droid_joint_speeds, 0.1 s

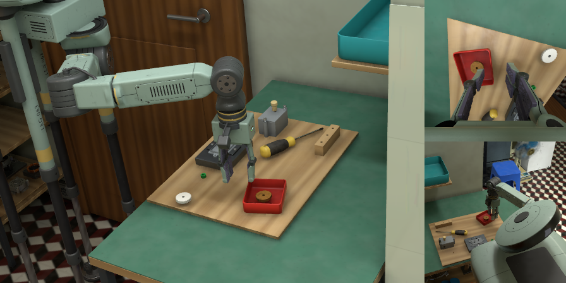R joints 60 103 -87 87 -78 93 104, 767 -155 96, 1 0 -100, -97 -22 -1, 44. Torso joints 609. Base. Camera 1503 -1283 1008, -49 70 -52, 85 52 -11

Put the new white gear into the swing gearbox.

[0.55, -0.06, 0.18, 0.58, 0.00, 0.09, 0.36, 0.57, -0.001, 0.000, 0.000, 0.00]
